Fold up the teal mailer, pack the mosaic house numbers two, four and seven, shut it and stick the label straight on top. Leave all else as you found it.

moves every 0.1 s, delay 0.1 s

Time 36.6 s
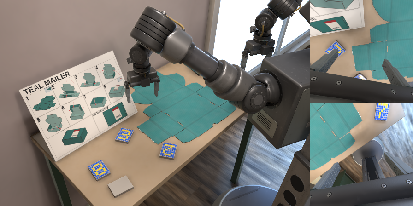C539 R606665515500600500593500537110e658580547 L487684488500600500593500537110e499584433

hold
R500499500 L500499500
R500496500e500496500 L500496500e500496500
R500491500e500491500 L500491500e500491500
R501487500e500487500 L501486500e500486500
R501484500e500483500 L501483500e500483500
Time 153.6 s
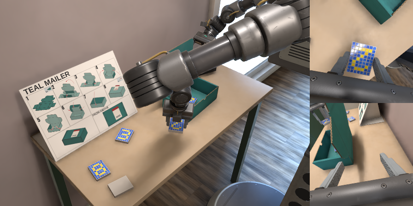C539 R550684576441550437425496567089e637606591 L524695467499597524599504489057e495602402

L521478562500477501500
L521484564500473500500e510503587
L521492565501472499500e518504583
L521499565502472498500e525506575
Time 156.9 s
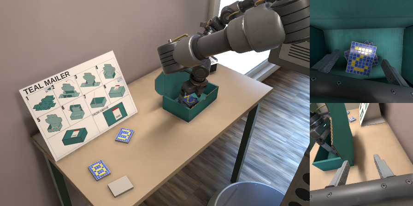C539 R549685574441549436425496566060e636607590 L540711517485597522583500556104e516618456

R497500493 L500514500
R499500493501500500500 L499516500
R500500492 L500514500
R503500490 L500510500
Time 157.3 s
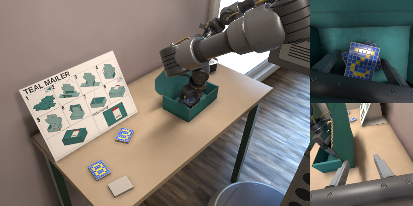C539 R548685571441550436425495566060e636607590 L540716518485596522583500556104e518620456

R506501488 L500510500
R507502487e511498504 L500511500
R508501485e512497505
R507500481e512499504
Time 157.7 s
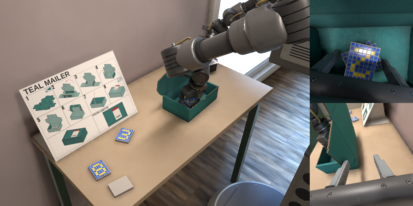C539 R551685566441550437425495566060e639606592 L540716518485596522583500556104e519620456

R506498478e511499504
R502494476e507497504
R498491475
R493488476
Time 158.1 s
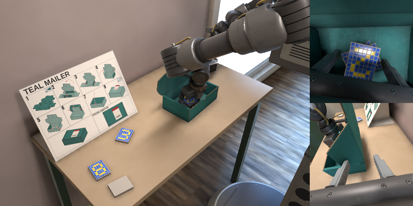C539 R553684557441550437425495566060e643606593 L540716518485596522583500556104e519620456

R488487477
R483486481
R479487484
R477490489
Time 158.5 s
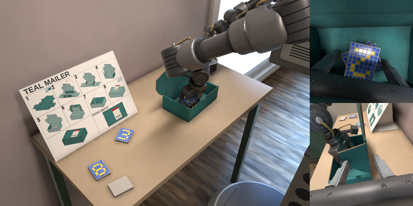C539 R547677547441550437425495566060e641604593 L540716518485596522583500556104e519620456

R479493493
R483496498
R489498501
R494500502
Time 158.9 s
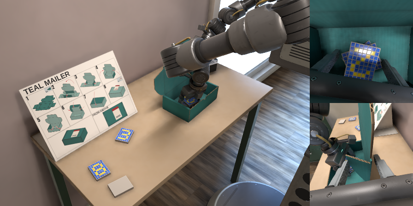C539 R541675545441550436425495566060e636604592 L540716518485596522583500556104e519620456

hold
R497501501
hold
R498501501
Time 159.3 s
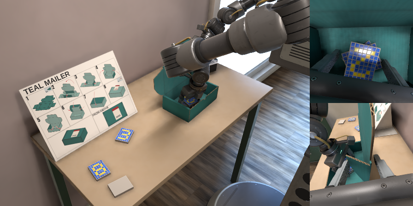C539 R541675545441550436425495566060e635604591 L540716518485596522583500556104e519620456

R499501501500500500460
R499501501500500500460
R499501501499501500460
R500501501
R501502502500501500490
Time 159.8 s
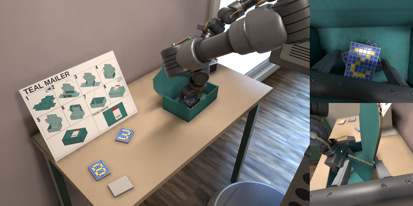C539 R541674545441550436425495566045e635604591 L540716518485596522583500556104e519620456

R501502502500500500469
hold
R500502502
hold
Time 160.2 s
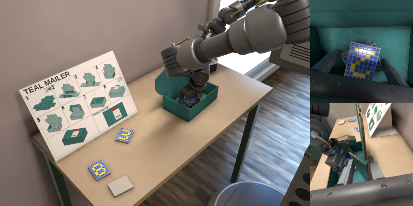C539 R542675545441550436425495566034e636604592 L540716518485596522583500556104e519620456

hold
hold
hold
R498502502
